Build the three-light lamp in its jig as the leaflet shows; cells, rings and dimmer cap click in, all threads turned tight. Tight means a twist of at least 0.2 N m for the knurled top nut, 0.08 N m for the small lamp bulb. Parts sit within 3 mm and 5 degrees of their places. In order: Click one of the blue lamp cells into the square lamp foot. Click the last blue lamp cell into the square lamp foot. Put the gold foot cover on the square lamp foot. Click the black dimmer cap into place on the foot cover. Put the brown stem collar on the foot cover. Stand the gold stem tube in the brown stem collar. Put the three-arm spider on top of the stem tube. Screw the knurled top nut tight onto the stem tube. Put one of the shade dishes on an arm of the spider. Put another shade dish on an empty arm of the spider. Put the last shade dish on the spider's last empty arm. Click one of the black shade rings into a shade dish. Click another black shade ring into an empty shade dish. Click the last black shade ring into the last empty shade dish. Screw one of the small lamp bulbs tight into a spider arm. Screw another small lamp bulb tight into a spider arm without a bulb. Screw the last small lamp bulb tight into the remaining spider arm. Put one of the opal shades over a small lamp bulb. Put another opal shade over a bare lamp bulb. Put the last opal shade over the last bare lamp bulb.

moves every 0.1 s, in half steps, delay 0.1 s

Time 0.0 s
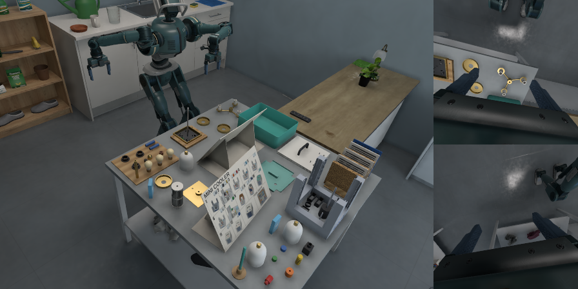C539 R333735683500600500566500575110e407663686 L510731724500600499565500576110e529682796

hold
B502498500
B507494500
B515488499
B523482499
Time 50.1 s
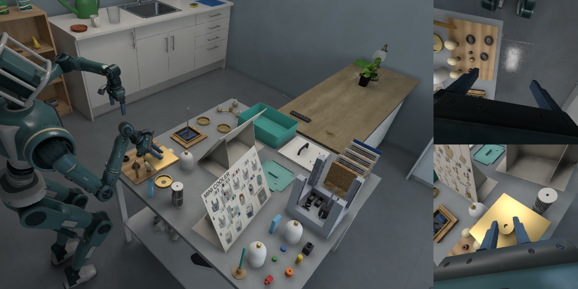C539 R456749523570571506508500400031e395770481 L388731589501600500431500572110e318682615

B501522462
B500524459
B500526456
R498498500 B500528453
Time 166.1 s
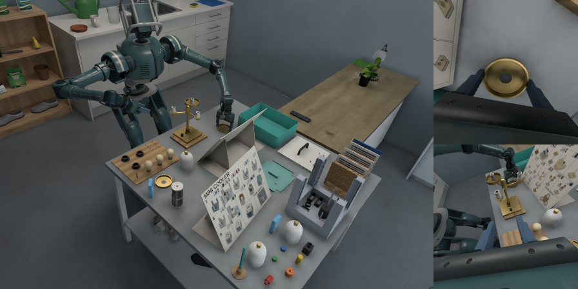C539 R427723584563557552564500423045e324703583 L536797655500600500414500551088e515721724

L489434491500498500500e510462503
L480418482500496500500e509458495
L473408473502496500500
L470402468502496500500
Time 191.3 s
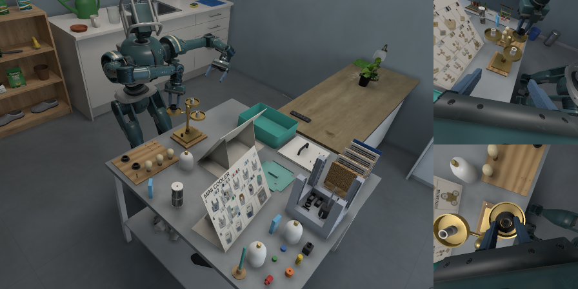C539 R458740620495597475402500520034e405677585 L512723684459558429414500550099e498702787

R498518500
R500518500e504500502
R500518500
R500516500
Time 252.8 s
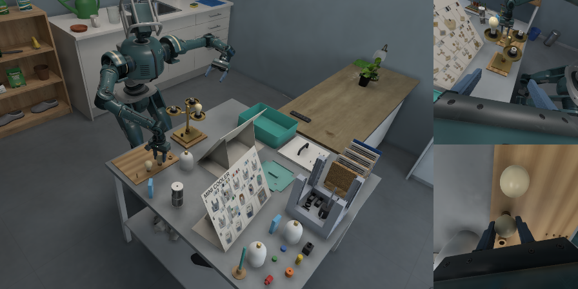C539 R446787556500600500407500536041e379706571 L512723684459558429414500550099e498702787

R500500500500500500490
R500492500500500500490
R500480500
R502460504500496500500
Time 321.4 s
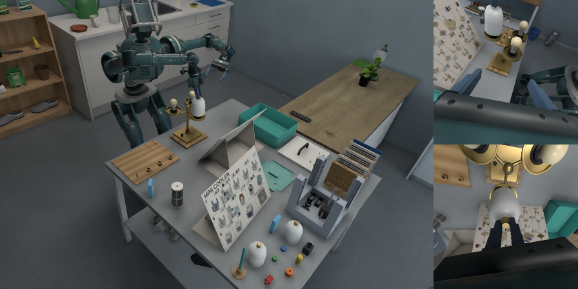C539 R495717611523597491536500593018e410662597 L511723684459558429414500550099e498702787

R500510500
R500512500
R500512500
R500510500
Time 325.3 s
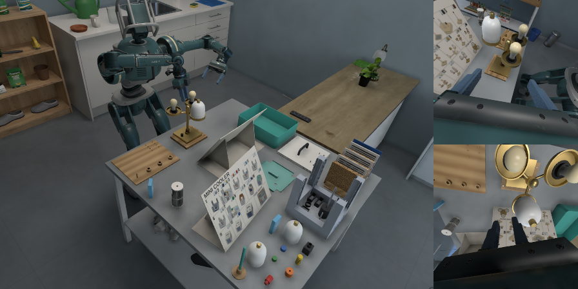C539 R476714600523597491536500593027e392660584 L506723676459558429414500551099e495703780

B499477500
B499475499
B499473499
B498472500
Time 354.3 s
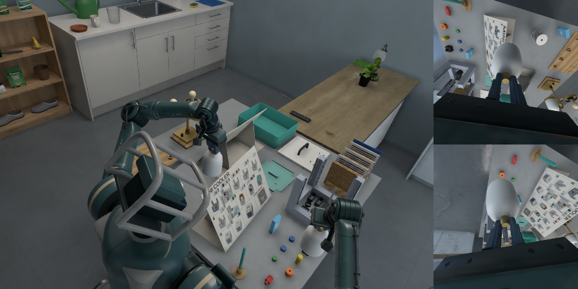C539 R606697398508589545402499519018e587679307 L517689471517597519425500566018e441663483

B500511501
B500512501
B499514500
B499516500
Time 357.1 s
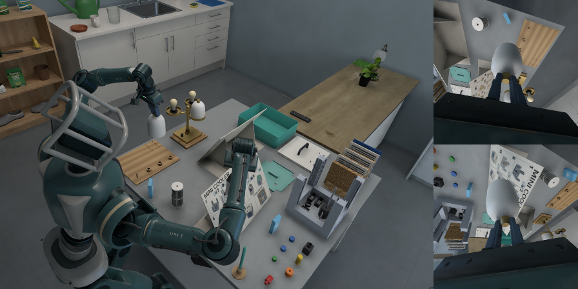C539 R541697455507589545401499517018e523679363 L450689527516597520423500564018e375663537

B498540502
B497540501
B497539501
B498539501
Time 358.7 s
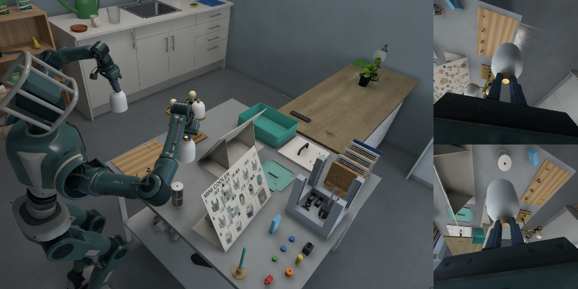C539 R487697500506589545401499516018e471679408 L396689570516597520423500563018e320663580

B498531501
B499529501
B499528501
B499527501
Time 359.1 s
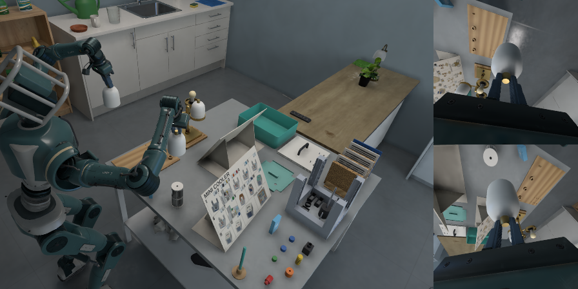C539 R476697509506589545401499515018e460679417 L385689579516597520422500563018e309663588

B498526501
B498524501
B499522501
B499521501
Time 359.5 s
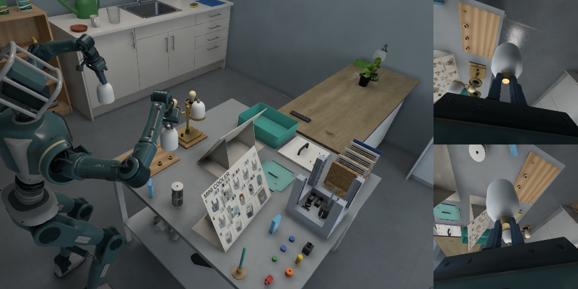C539 R467697516506589545401499515018e451679425 L375689587516597520422500563018e300663595

B499519500
B499518500
B499516500
B499515501
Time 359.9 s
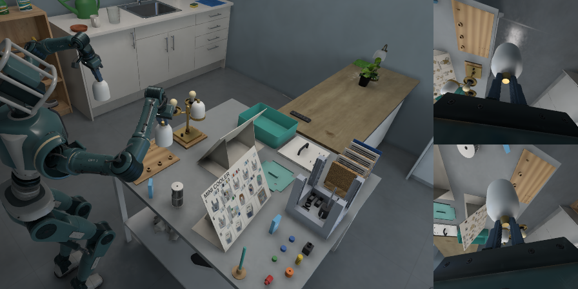C539 R461697521506589545401499515018e445679430 L369689592516597520422500563018e293663601

B499513501
B500511500
B500509500
B500507500
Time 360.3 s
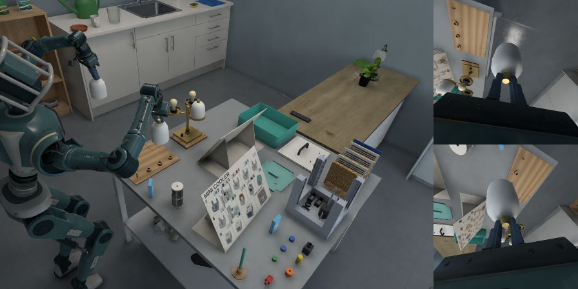C539 R456697526506589545401499515018e440679434 L363689596516597520422500563018e288663604

B499506500
B499504500
B500502500
B500501500
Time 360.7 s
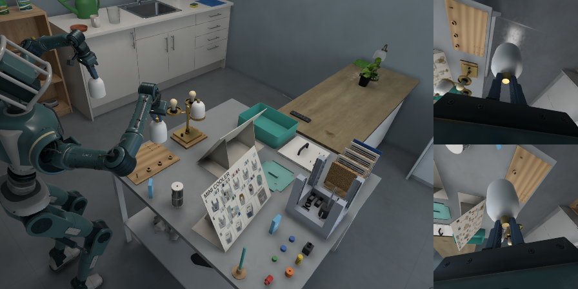C539 R453697528506589545401499515018e438679436 L361689597516597520422500563018e286663606

B500502497
B500505492
B500508487
B500510482
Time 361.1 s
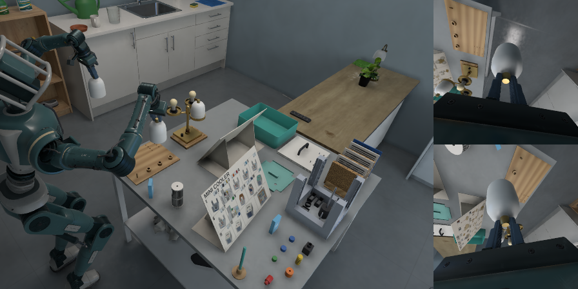C539 R453697527506589545401499516018e437679435 L362689598516597520423500563018e286663607

B501512478
B501515474
B500518470
B500520466
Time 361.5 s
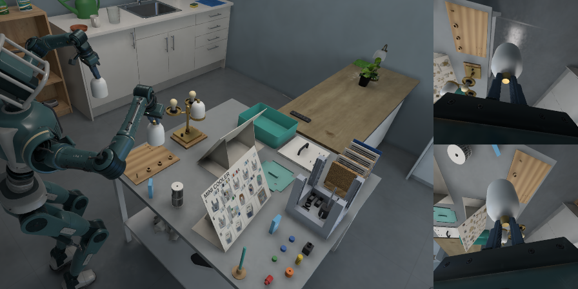C539 R452698521509589545403499522018e429679431 L365689598517597519427500568018e290663613

B501521462
R500500500498500500500 B501523459
B501526456
B501528452
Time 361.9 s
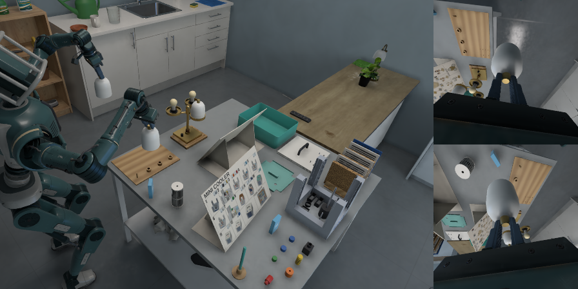C539 R447698512514589543406499533018e414679426 L370689599519597517435500576018e298663622

B502530448
B502531445
B502532443
B502534440
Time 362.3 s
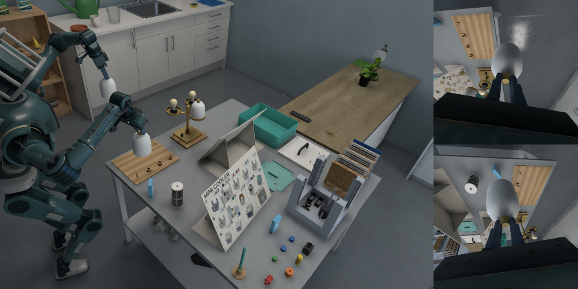C539 R440697501521589540412499548018e394679421 L377689598522597513448500586018e309663632

B502535439
B502536437
B502537436
B502538433
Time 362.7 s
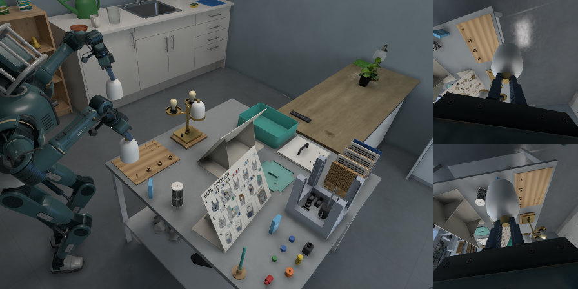C539 R429697489528589535423499564018e368679419 L386689597524597509465500594018e326663643

B502538432
B502539432
B502539433
B503539432
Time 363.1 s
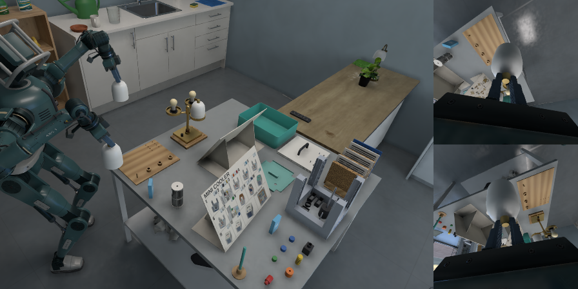C539 R416697479534589529436499577018e340679422 L394689593525597504483500599018e345663650

B503539432
B502538433
B502538433
B502538434
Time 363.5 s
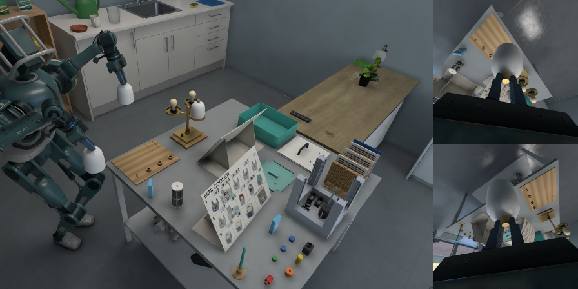C539 R398697471540589521456499590018e314679432 L403689587525597498507500600018e366663654

B502537435
B502536437
B502534440
B502533442
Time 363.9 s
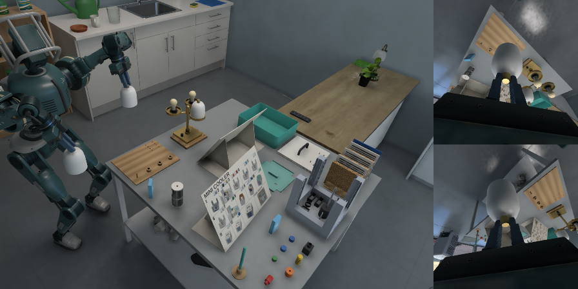C539 R381697467543589512474499597018e291679446 L409689580525597493527500596018e387663652

B502532444
B502530447
B501528450
B501527453
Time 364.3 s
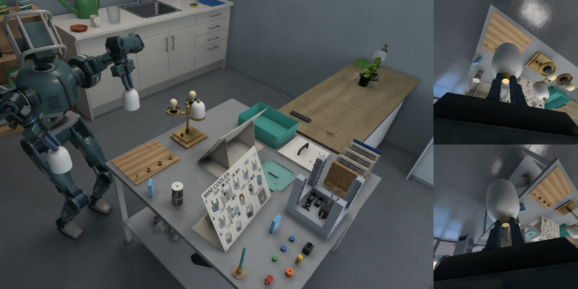C539 R366697467545589504492499600018e273679461 L413689573523597489543500590018e404663648

B501525457
B501523460
B501520465
B500518469
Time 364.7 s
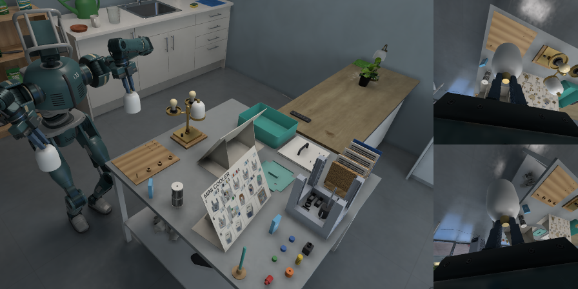C539 R354697469545589498505499600018e262679476 L415689567521597486555500584018e417663643

B500516472
B500513476
B500511480
B500509486
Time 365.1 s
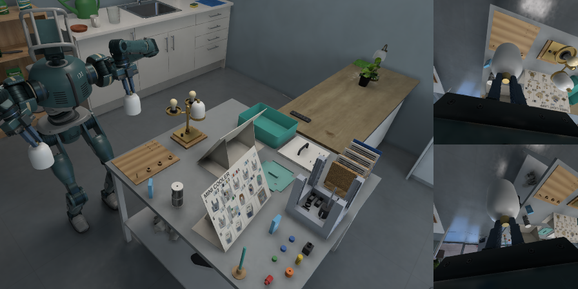C539 R347697471545589494514499599018e255679486 L416689563520597484562500578018e424663638

B500506490
B500503494
hold
hold
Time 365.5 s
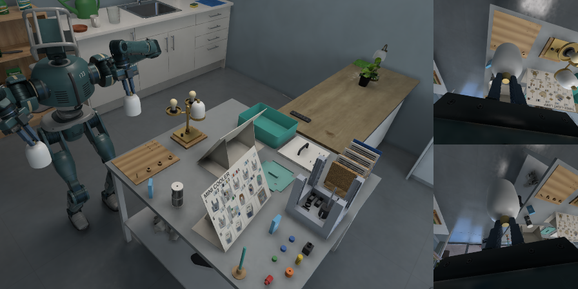C539 R344697471544589493518499598018e253679490 L417689562519597483565500576018e427663637

hold
hold
B500502500
B501505500
B501509501
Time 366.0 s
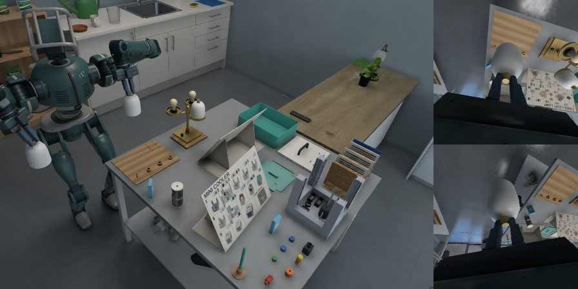C539 R344697471544589493518499598018e253679490 L416689561520597483565500576018e427663637

B501514501
B502518501
B502521502
B502524502
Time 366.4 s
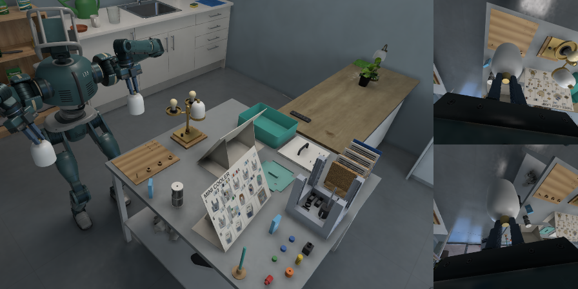C539 R348697475544589493517499598018e258679493 L421689566520597483565500576018e432663641

B503528502
B503531502
B503533503
B504534503
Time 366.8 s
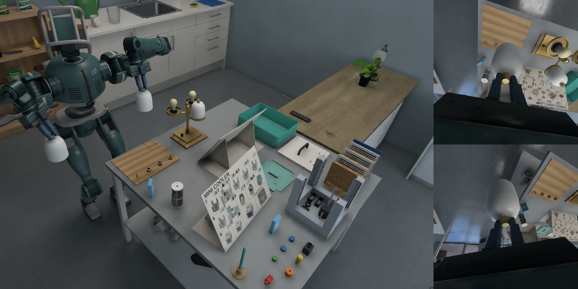C539 R359698484544589493517499599018e268679501 L430689574520597484564500577018e440663650

B504536503
B504536503
B504537503
B504537503
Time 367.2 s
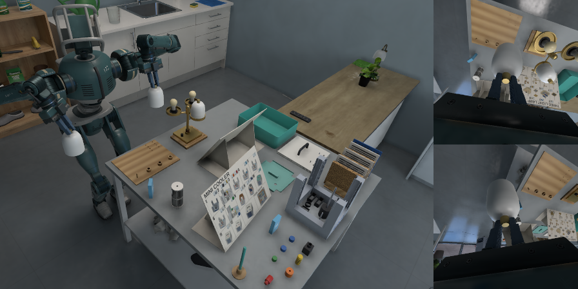C539 R372698494544589494516499599018e281679511 L443689586520597484563500577018e452663661

B503536503
B503535502
B503534502
B504532503
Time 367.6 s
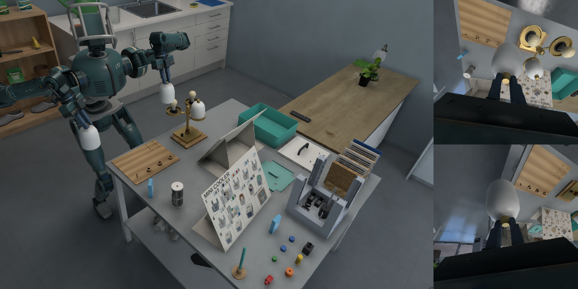C539 R385697506544589494515499599018e294679521 L455689598520597484563500578018e464663673

B503530503
B503527502
B502523501
B502520501
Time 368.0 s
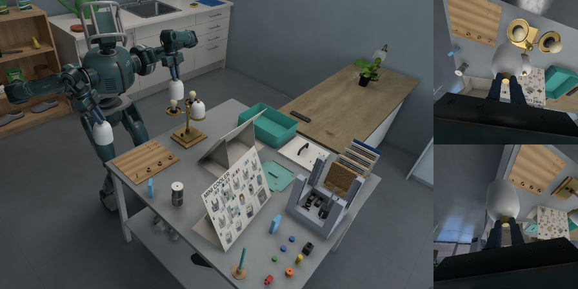C539 R395698514544589494514499599018e305679530 L465689607520597484562500578018e474663683

B502516502
B501512501
B501508501
B501504500
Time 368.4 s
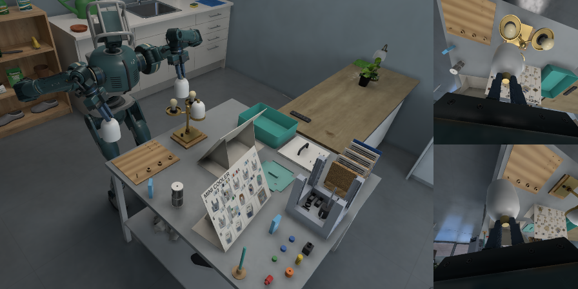C539 R402697521544589494514499599018e311679535 L471689613520597484562500579018e479663689

hold
hold
hold
hold
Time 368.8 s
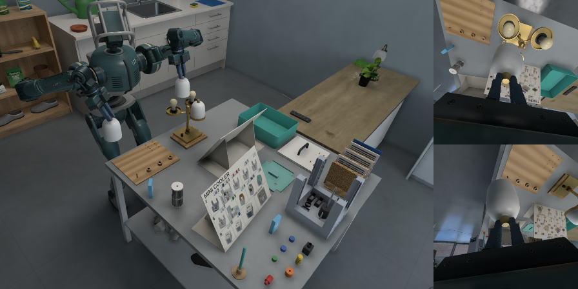C539 R403698521545589495514499599018e312679536 L472689614520597484562500579018e480663689

hold
hold
L508502521
L517506544500502500500
L526510566
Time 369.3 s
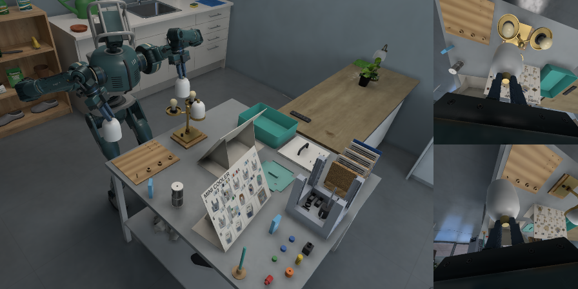C539 R403698521545589495514499599018e311679536 L473690616520597484562500579018e480663691

L533512580500504500500
L534512585
L532516584502504500500
L531528580502504500500e492540582
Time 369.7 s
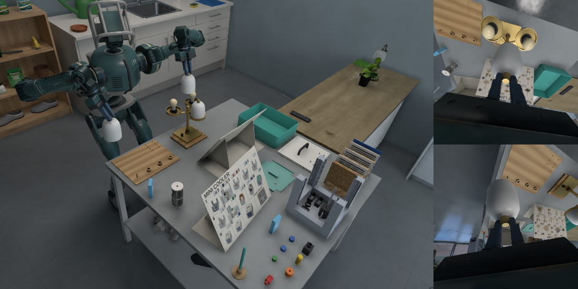C539 R403697521545589495514499599018e312679536 L479692632520596483564500577018e482671707

L528544568500504500500e489542575
L519566545e491546559
L508582521e495544540
L501572506e497532524
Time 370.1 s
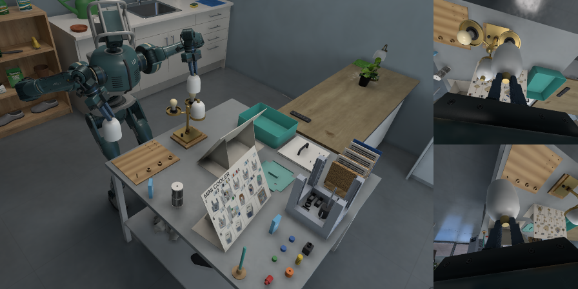C539 R403697521545589494514499599018e312679536 L485702647520596483566500575018e480680724

L500552502
L500530502
L500516500
hold
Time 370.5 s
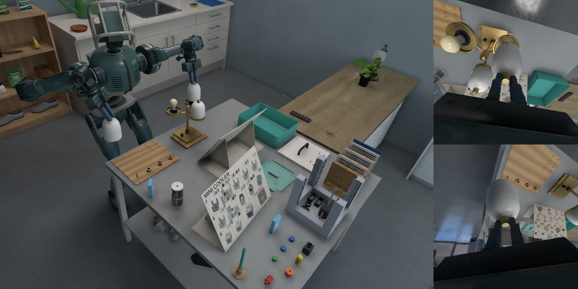C539 R403697521545589495514499599018e312679536 L485715648520597483566500575018e480686727

L500500500
L500500500
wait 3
L492506501500500502500
L484512500
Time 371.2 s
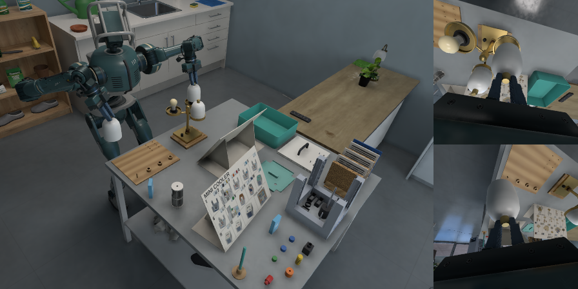C539 R403697521545589495514499599018e312679536 L485716648520597483566500575018e480686728

L488512499
L496510500
L500512500
L500512500
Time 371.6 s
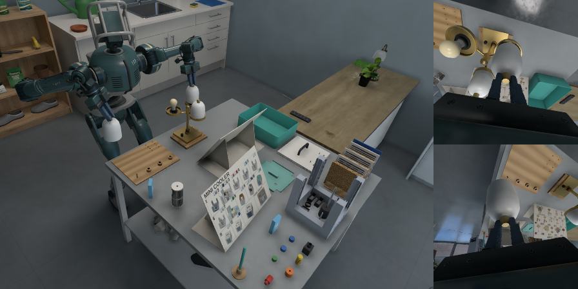C539 R403697521545589495514499599018e312679536 L483719648519597483566500575018e480687728

L500512500
L500510500
L500506500
hold
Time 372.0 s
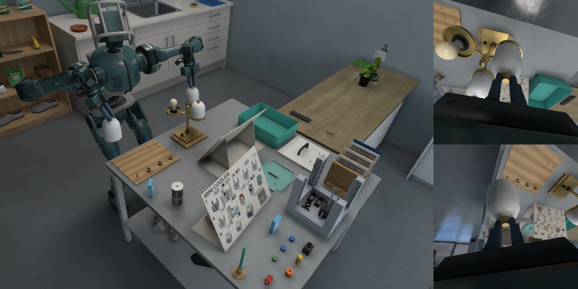C539 R403697521545589495514499599018e312679536 L483721648519597483566500575018e480688728

hold
hold
L498504500
L498508502
L498510502
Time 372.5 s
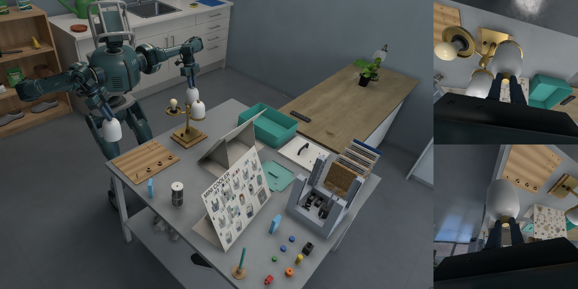C539 R403697521545589495514499599018e312679536 L483722648519597483566500575018e480688728

L498506500
hold
hold
L500502500
L500504500500500502500
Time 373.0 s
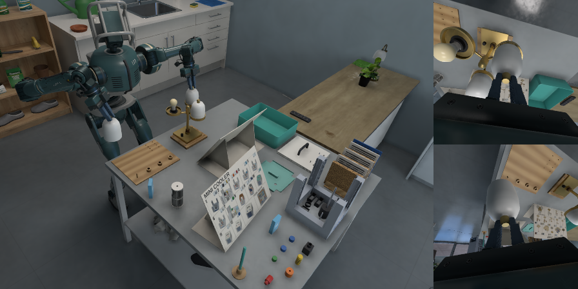C539 R403697521545589495514499599018e312679536 L483723648519597483566500575018e480689729

hold
hold
R512498522 L500500500500500500527
R527498545 L500498500
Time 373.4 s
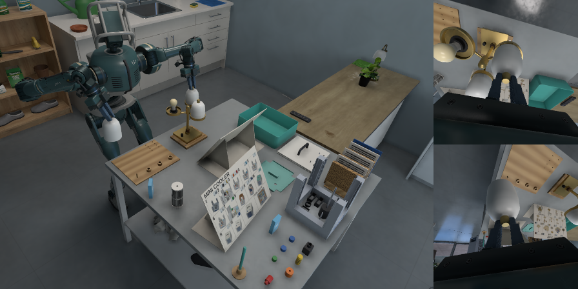C539 R403697522545589495514499599018e312679536 L483724648519597483566500575018e480689729

R540498567 L500494502
R549496582500502500500 L502488502
R552496589e544460503 L503476504498498502500
R552496591 L509466509495492505500
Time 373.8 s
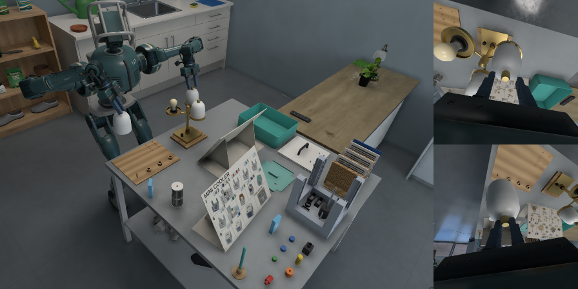C539 R413697537545589494515499599018e318675535 L483721648519597483566500575045e479688729

R550496589500502500500 L523478525486474516500
R552496589 L537498541476456529500
R554494591e565454516 L541508545473450537500
R554496591500502500500e568452524 L535510540475448539500
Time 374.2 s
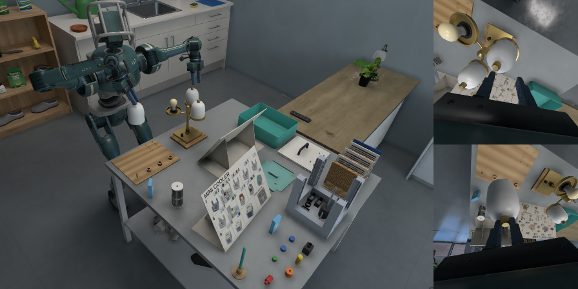C539 R425696558544590494516499599018e330666537 L489718655509596474544520587045e476692736

R552496589e571456529 L530508536479448542500
R552496589500502498500e573460533 L530508534481450544500
R552496589e574462539 L530508534482452546500
R552496591e575464545 L530506534484452546500
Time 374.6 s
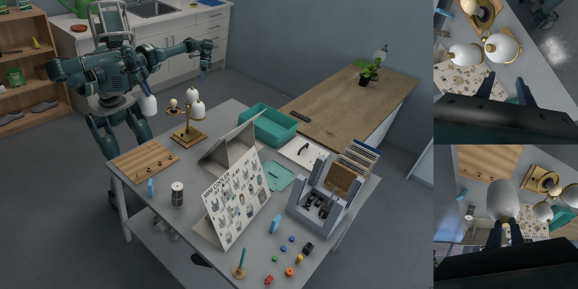C539 R436695577544589493517499598018e346656543 L496720663491590458498542591045e468698746

R552494591500500500500 L528504532488452549500
R552494589500502500500 L528506532490456551500
R552496587 L530506534492458553500
R554498589e568480569 L532504536495460556500
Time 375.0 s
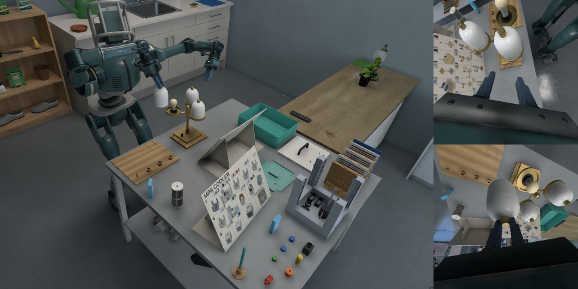C539 R448694598544590492518500598018e363649554 L502722670475579444450540577045e464700750

R552508587500502498500 L535506540497462558500
R547522582 L537506541499466556500
R533554558 L532506536501474546500
R519580530e534514520 L525504527500482534500
